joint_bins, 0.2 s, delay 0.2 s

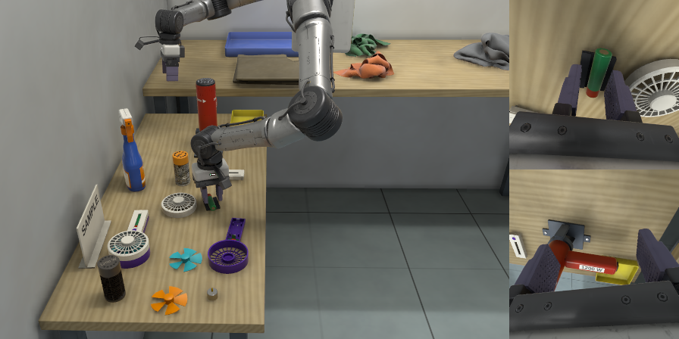R joints 72 12 -82 91 70 -88 -125, 504 51 244, 6 11 -99, 39 -92 -8, 94. L joints -19 65 -14 108 54 -68 -41, 292 471 36, 0 0 -100, 91 41 0, 31. Torso joints 446. Base. Camera 33 1632 830, 10 -85 -51, -99 -11 -1

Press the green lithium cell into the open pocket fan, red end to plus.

128 128 128 128 128 128 128 255 131 125 125 124 127 129 125 84 128 128 128 128
